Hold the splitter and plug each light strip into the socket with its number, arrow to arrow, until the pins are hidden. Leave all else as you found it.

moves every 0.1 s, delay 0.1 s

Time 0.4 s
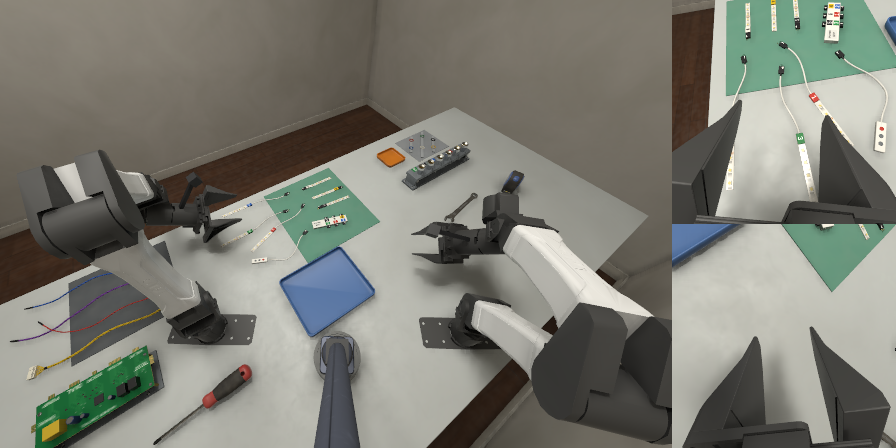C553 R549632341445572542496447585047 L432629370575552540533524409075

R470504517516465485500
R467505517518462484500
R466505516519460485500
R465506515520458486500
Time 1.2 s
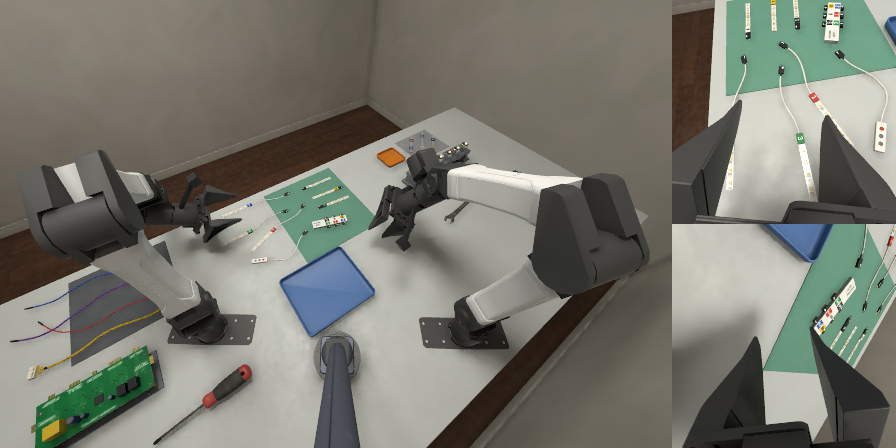C553 R524636353440578520422438508047 L432629370575552540533524409075

R465510512518457491500
R465511511518457492500
R466510511519457493500
R466509512519458494500
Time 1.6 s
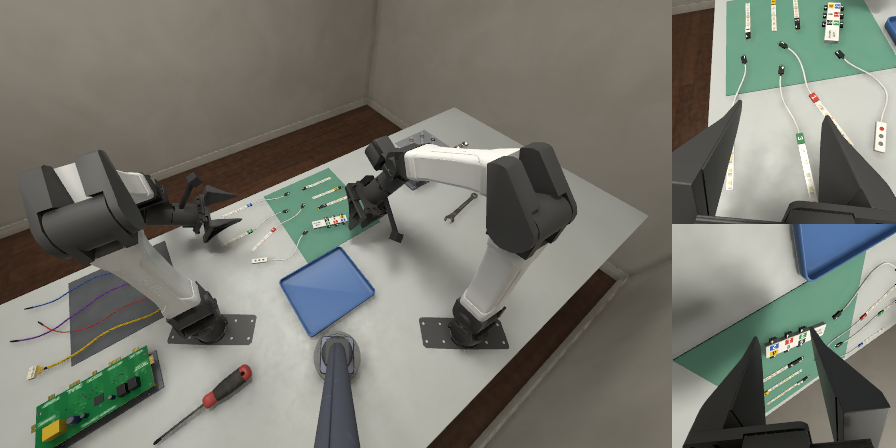C553 R509639359442581505433455441047 L432629370575552540533524409075

R466509513519457494500
R467510514519457495500
R467509514518457496500
R467509514517458497500
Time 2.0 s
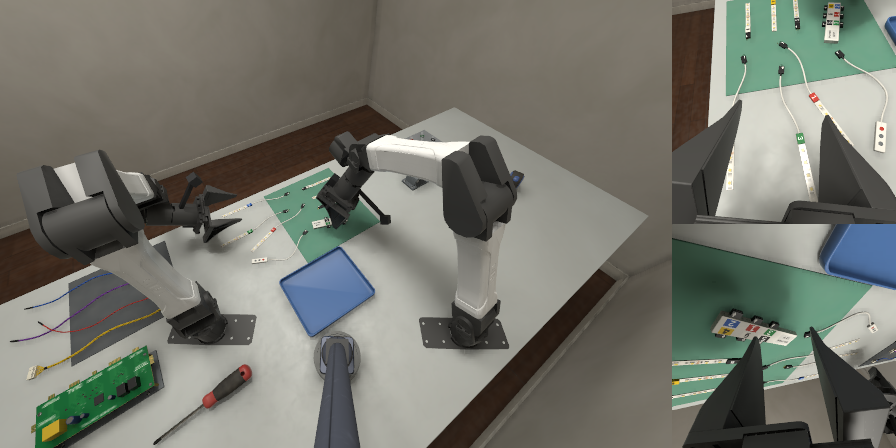C553 R496642365446584495477479405047 L432629370575552540533524409075

R469509512515462498500
R475510510513468499500
R483510508509476499500
R489510505505485499500
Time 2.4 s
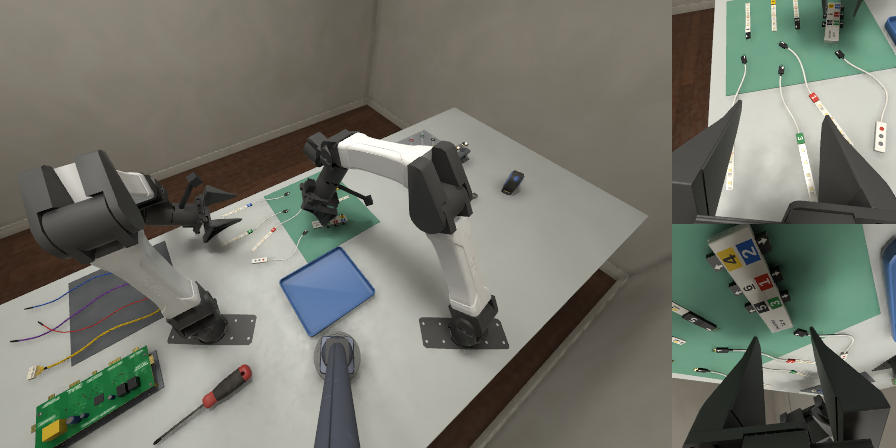C553 R486644370451586488520498402047 L432629370575552540533524409075

R494508503503492499500
hold
hold
R498503499500500500495
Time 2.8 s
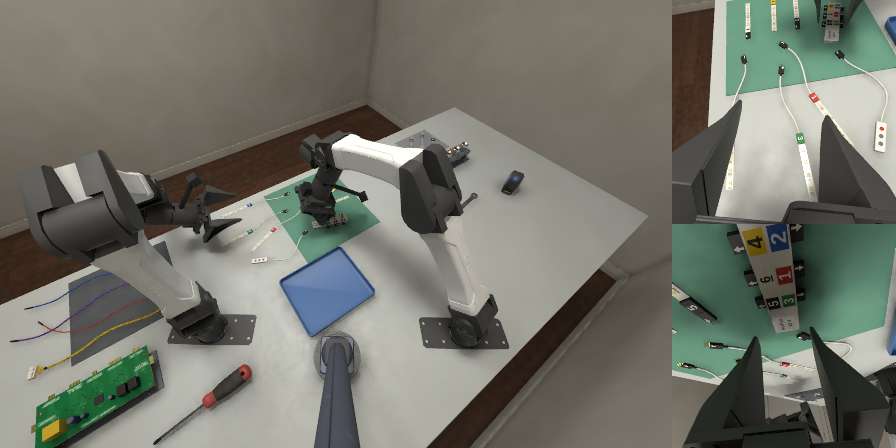C553 R484646371452587487527500404047 L432629370575552540533524409075

R495503497500501502500
R493504493500502505500
R494506491500502506500
R495504493500502505500
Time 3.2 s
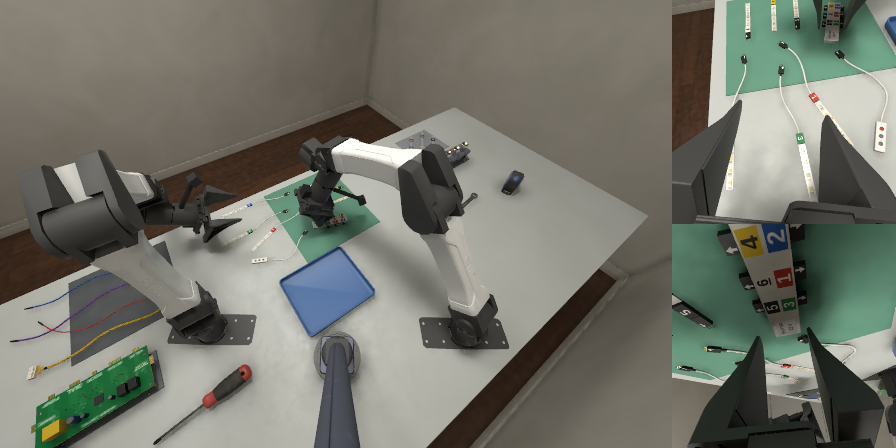C553 R483648369449585488525501403042 L432629370575552540533524409075

R496504497
R497504498
R498504497500500502500
R498506497499500501500
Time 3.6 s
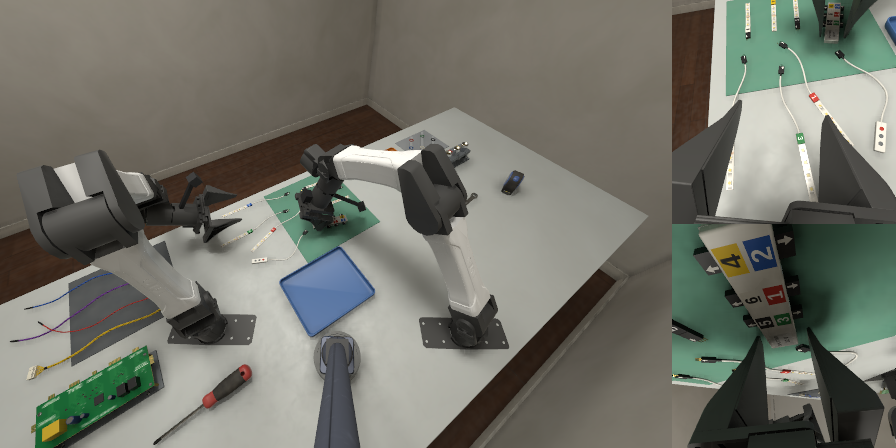C553 R482651369446584489523502403042 L432629370575552540533524409075

R498506497499500500460
R498506497499499500460
R499506496499499500467
hold
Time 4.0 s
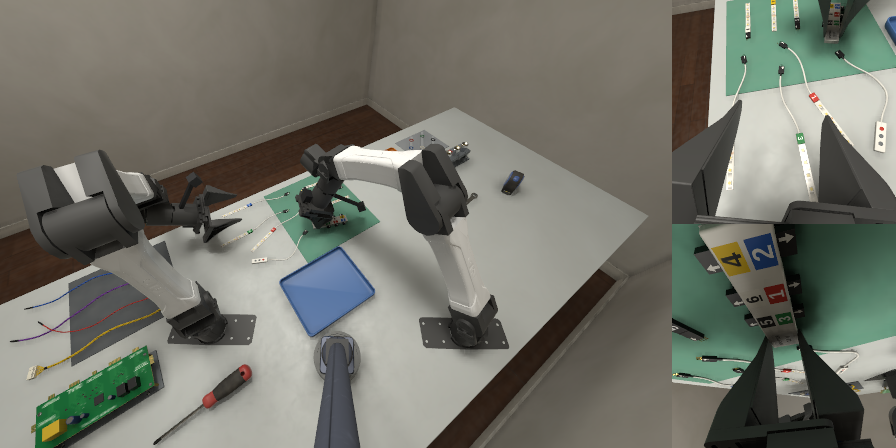C553 R482651369446583489523502403025 L432629370575552540533524409075

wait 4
R502498500500504500500
R505491503501509501500
R507489502500516501500
R508489502500522501500
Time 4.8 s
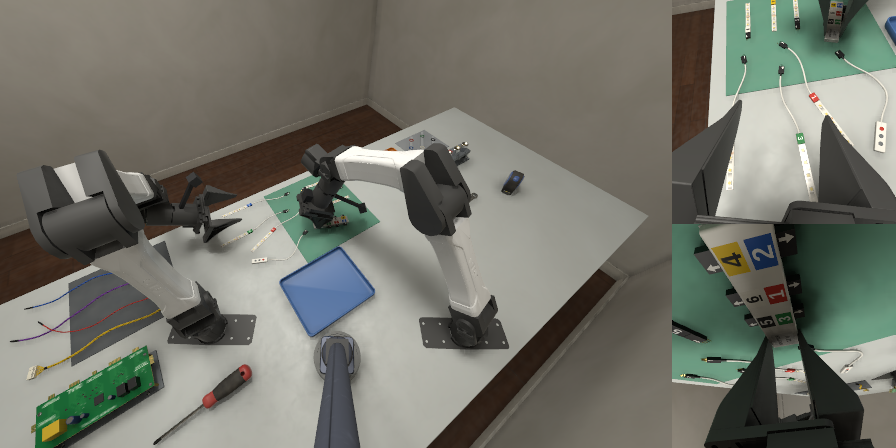C553 R484650369446584494512501401025 L432629370575552540533524409075

R509489503501526502500
R510489504501529502500
R511491503501530502500
R511494503500531502500
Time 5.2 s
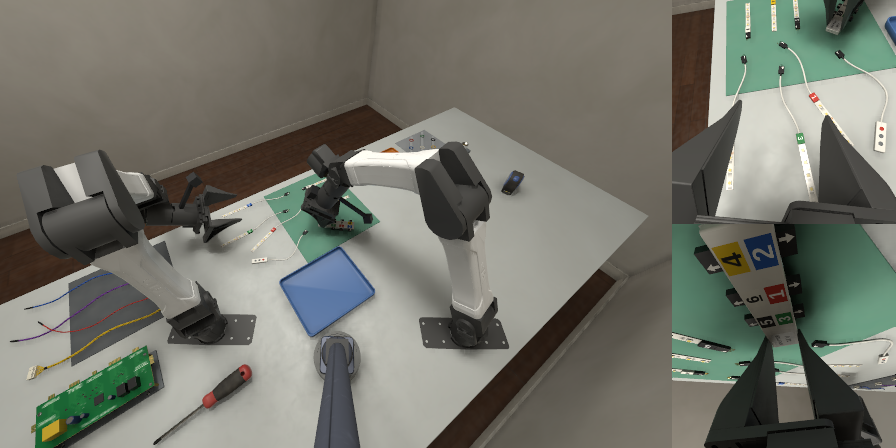C553 R488648370447584514474500403025 L432629370575552540533524409075

R511496501500531502500
R510496501500531502500
R511495501500531502500
R511495502500531502500
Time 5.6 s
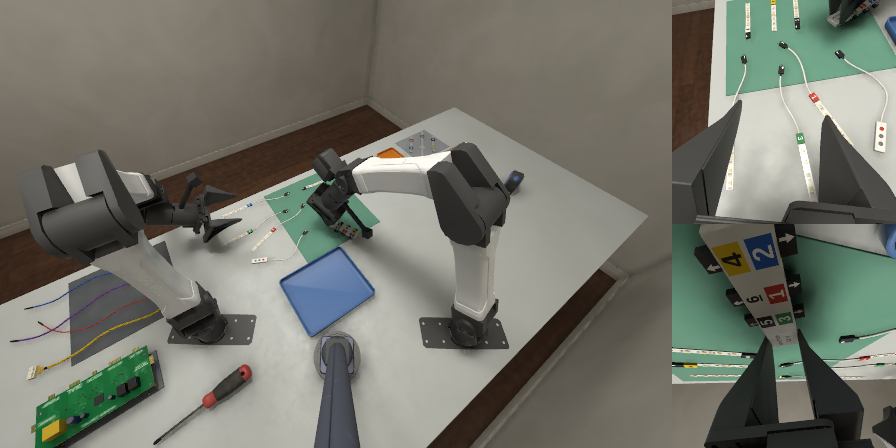C553 R493649370457584534436498423025 L432629370575552540533524409075

R512495502500531502500
R512495502500531501500
R512494503500532502500
R512495502500532502500
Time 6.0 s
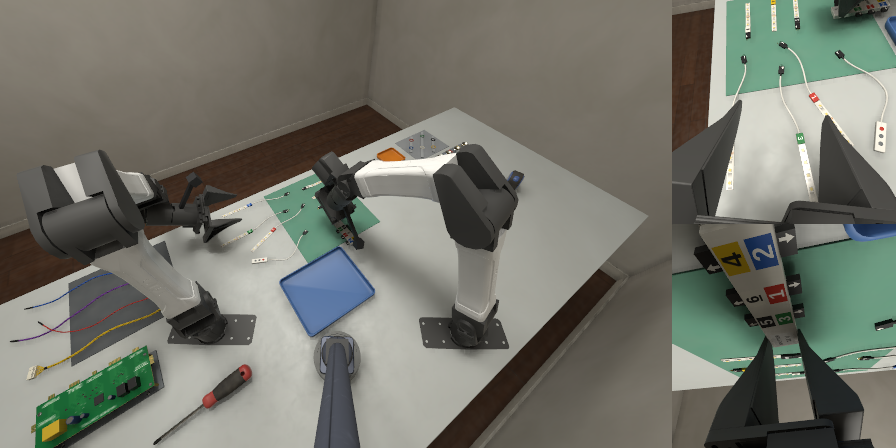C553 R498649371474584547410497456025 L432629370575552540533524409075

R513499501499532501500
R514504500498532500500
R515504502499532500500
R515504504499532500500
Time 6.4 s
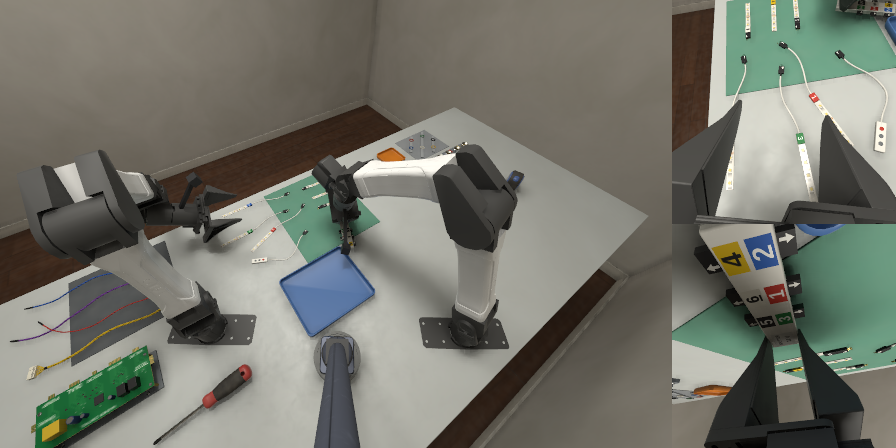C553 R504650371496585552400496499025 L432629370575552540533524409075

R515503504499532500500
R514503503499531500500
R515502504500531500500
R515501504500530500500
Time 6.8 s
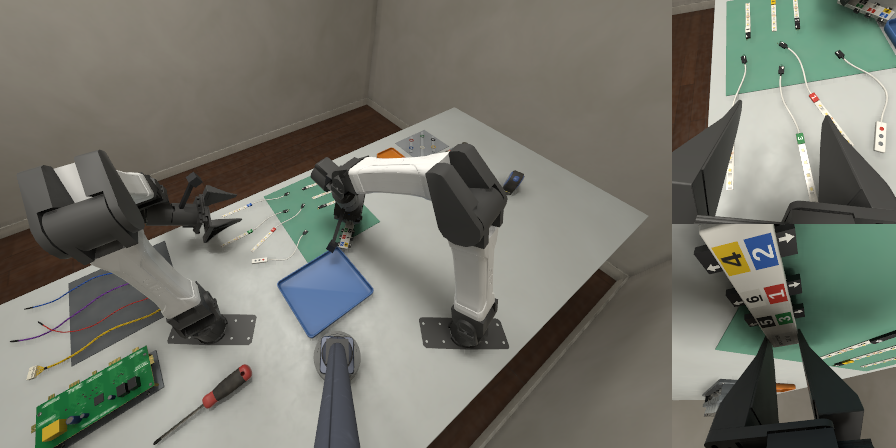C553 R510651372517586548408496540025 L432629370575552540533524409075

R514501504500529500500
R513501503499527500500
R512502502499525499500
R511503502499523499500
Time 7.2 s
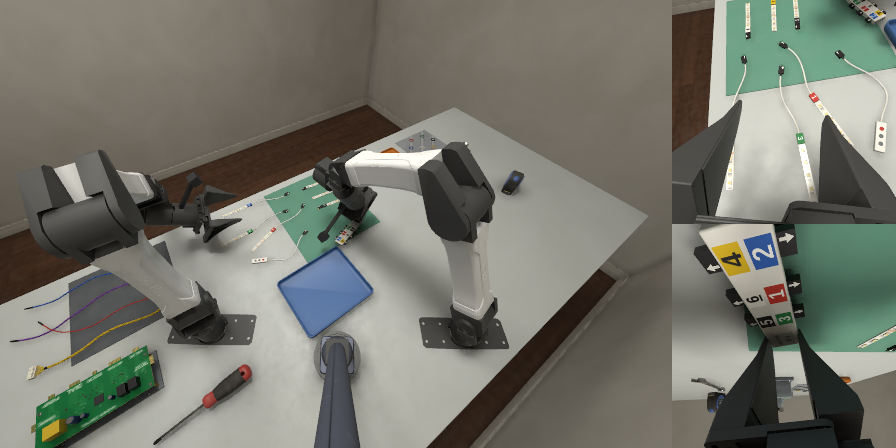C553 R515651372531587538426497567025 L432629370575552540533524409075

R510504502500520500500
R508506501500516500500
R505508500499510500500
R502511500499505499519
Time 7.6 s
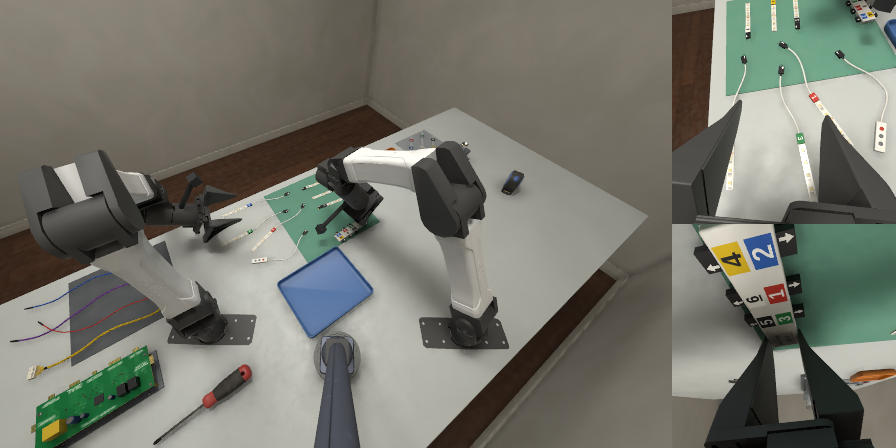C553 R518652371539587529445497583025 L432629370575552540533524409075

R501510501
hold
hold
hold
hold
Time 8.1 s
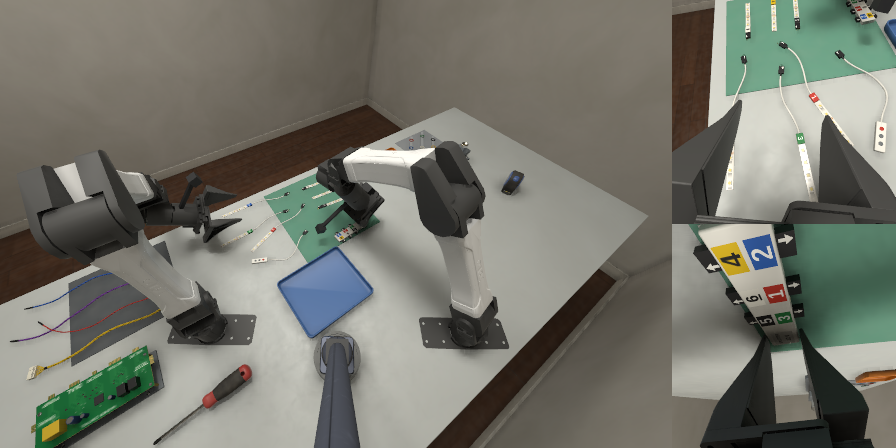C553 R518653371539587528445497584040 L432629370575552540533524409075

R502507502499501500500
R501503502493501503500
R500500502486501507500
R499499501477501514500
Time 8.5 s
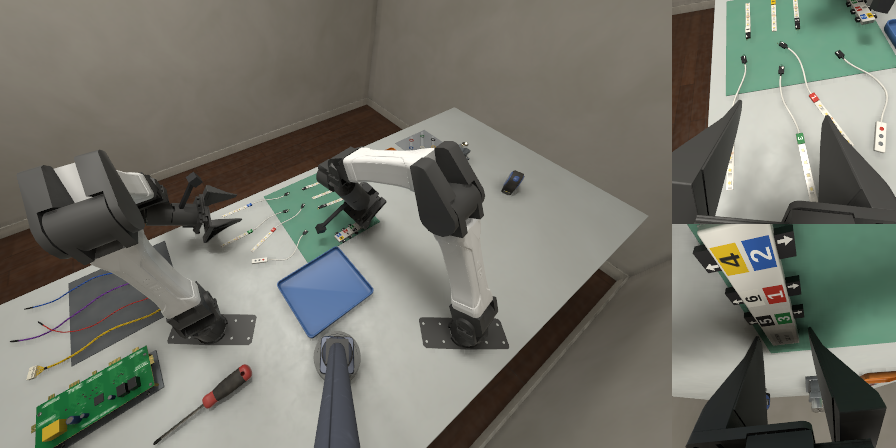C553 R518653371538589526446499584044 L432629370575552540533524409075

R499499500472501520500
R499498499471501526500
R499498498473501530500
R499498498476502533500
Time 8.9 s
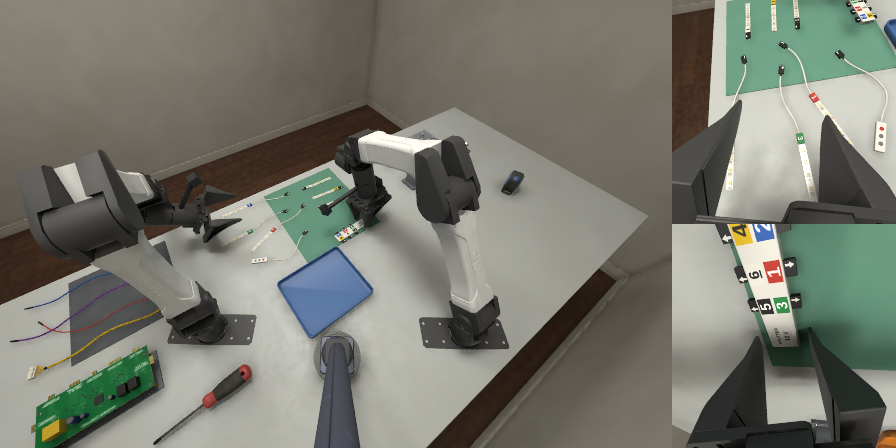C553 R518652371508599489444514582044 L432629370575552540533524409075

R500498499479504535500
R500497500484505534500
R501498500489505531500
R501500500492505524500
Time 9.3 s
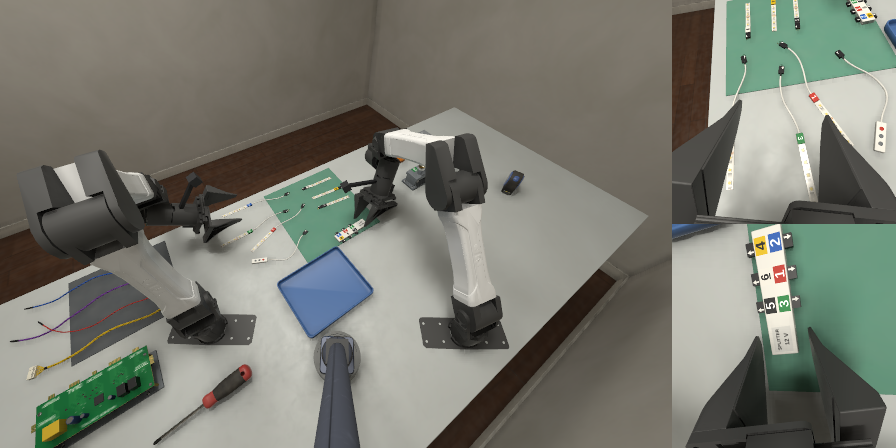C553 R518650372463587467443507582044 L432629370575552540533524409075

R501503499495504517500
R501504499497503510500
hold
hold
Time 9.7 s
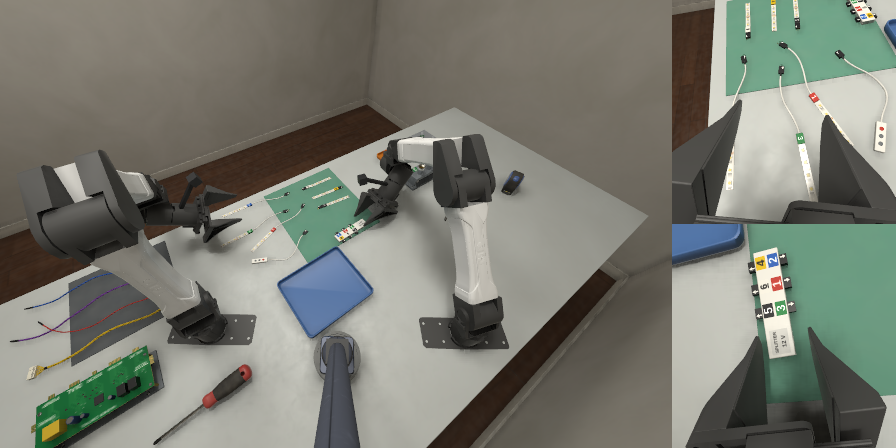C553 R518650372445576465446499584044 L432629370575552540533524409075

hold
R502503498501500501500 L506503501502506504500
R503504498502499502500 L514506502505513509500
R503508496 L521509506509522515500
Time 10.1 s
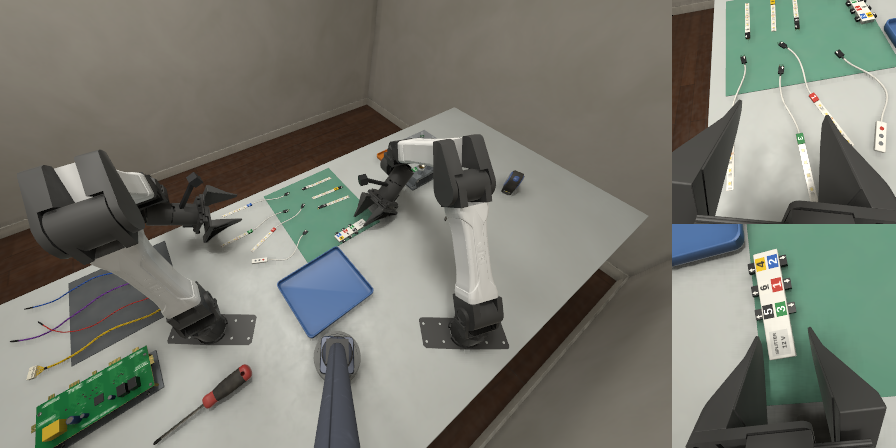C553 R518651371445576466446498584044 L433630370576554538528526408075

R502509497501499501460 L526510508513529519460
R501507497500500501460 L530511510516534521460
R501507497499500500460 L532511510517537521466
R501507497499500500474 L535511511518539521500
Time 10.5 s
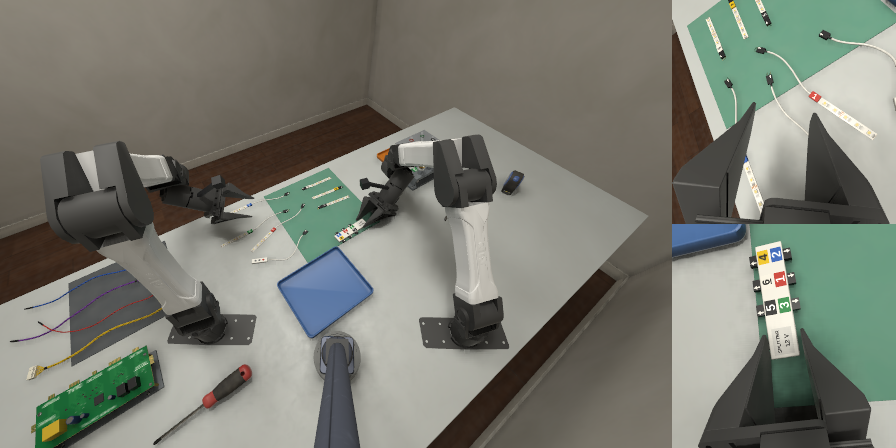C553 R518652371444575466445496583025 L444633373572567520482546413030

L535511510518540520500
R501507497 L535511509518540519500
L535512509518541518500
L535511509518542517500
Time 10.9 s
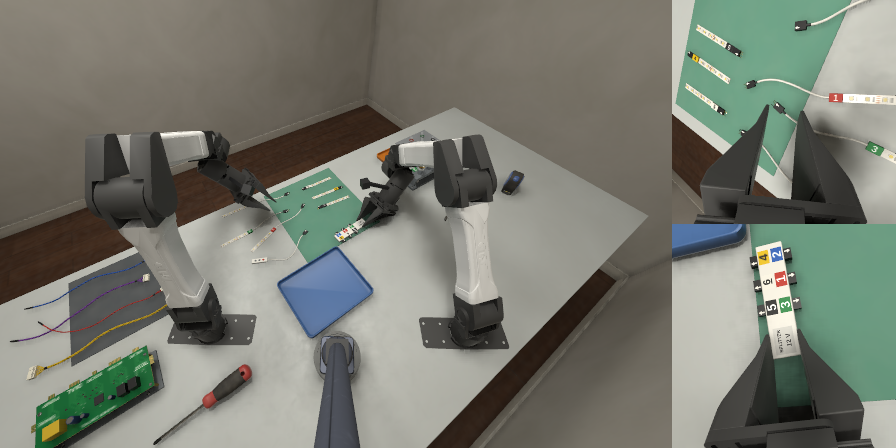C553 R519652371444575466445496583025 L456636377561579506436553444028

L535510509517542516500
L535509509517542515500
L535510509517543514500
L533511510517543514500
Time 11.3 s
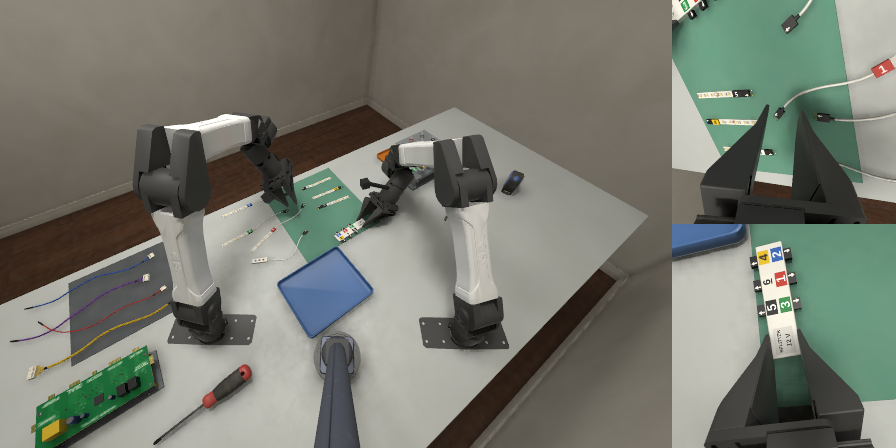C553 R519652371444575466445496583025 L471640381541591498409541510028

L532511510516543514500
L531510510515542513500
L531509510515542513500
L528508508513536511500
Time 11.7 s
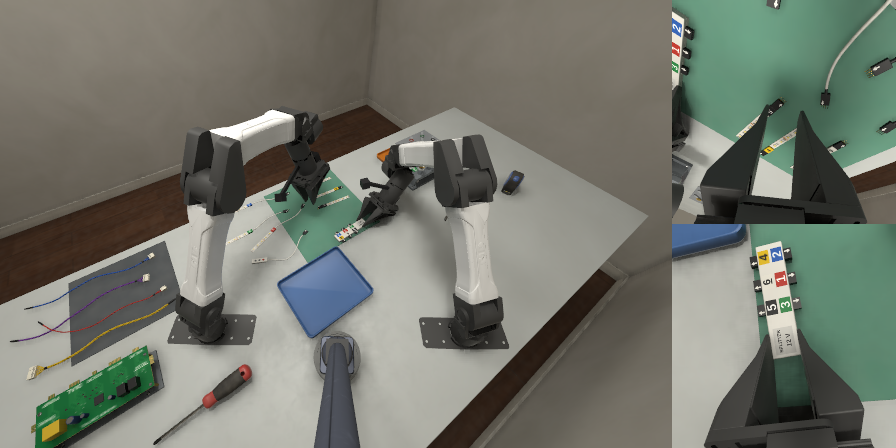C553 R519652371444575466445496583025 L484643386524597501427517566028

L523508506510530509500
L515511503506520507500
L507514501503511505500
hold
